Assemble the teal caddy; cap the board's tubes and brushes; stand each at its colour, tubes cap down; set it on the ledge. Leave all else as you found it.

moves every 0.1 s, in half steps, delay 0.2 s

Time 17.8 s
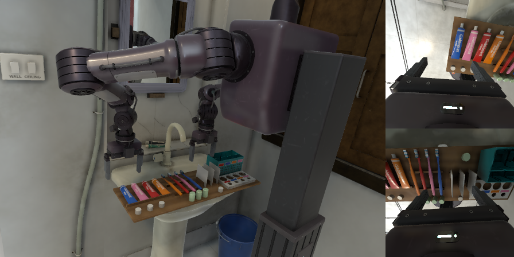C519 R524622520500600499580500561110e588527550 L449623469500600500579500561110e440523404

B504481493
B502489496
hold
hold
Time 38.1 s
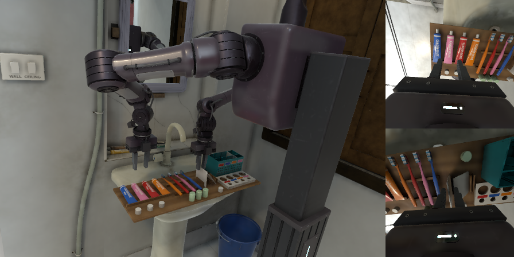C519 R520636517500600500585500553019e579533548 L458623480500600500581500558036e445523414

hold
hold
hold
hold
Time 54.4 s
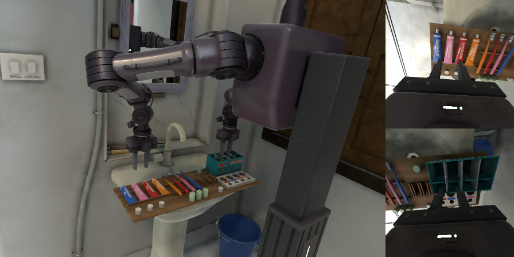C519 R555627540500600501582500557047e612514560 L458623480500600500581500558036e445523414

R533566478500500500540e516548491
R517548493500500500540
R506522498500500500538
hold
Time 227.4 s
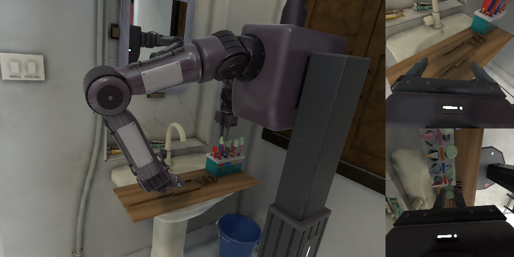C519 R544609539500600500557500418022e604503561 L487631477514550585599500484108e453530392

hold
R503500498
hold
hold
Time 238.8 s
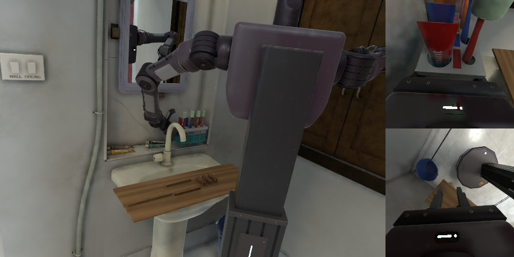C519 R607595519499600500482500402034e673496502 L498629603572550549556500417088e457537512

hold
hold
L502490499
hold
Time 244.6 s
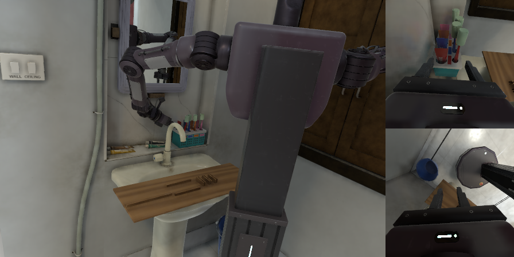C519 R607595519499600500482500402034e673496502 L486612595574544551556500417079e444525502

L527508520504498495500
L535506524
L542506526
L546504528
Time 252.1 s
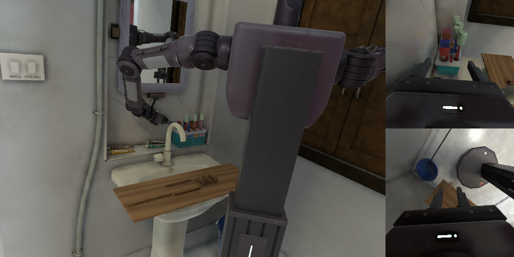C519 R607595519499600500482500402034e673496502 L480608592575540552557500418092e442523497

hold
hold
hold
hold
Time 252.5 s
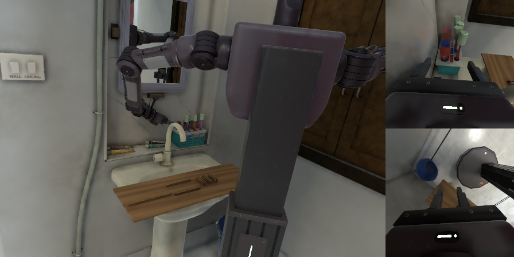C519 R607595519499600500482500402034e673496502 L479608592575540552557500418092e442523498

hold
hold
hold
hold
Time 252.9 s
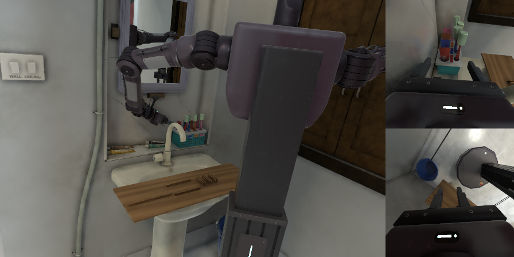C519 R607595519499600500482500402034e673496502 L479608592575540552557500418092e442523498

hold
hold
hold
hold
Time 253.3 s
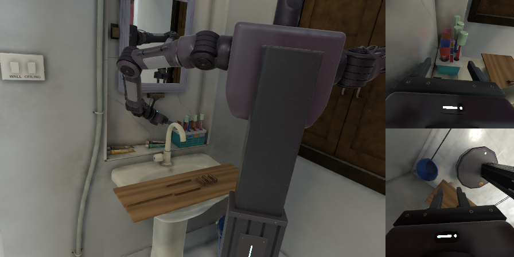C519 R607595519499600500482500402034e673496502 L479608592575540552557500418092e442523498

done
